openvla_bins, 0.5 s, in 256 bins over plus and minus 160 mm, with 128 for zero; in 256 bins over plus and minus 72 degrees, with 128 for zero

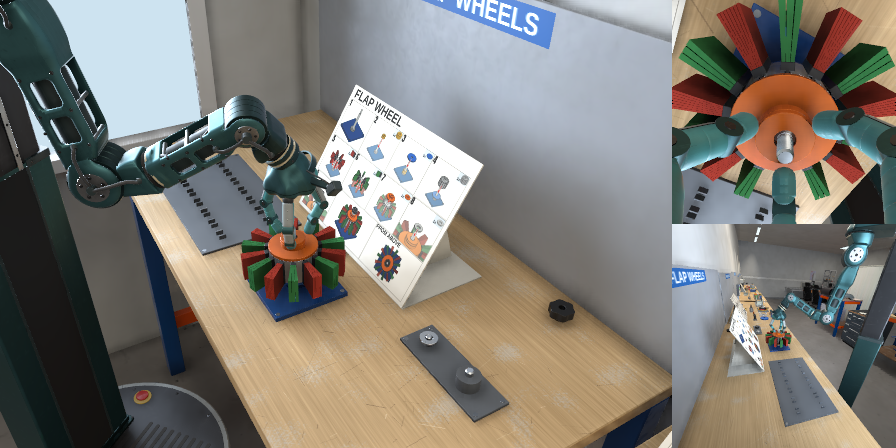R -78 13 1117, 0 83 56, -89 25 -37, 45, tips 0 -30 152, 28 16 152, -27 16 152. Base. Camera 765, 0 -83 -56

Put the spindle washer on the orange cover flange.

88 101 128 129 122 124 91 128 126 128 129 128 128 127 128 128 128 128 128
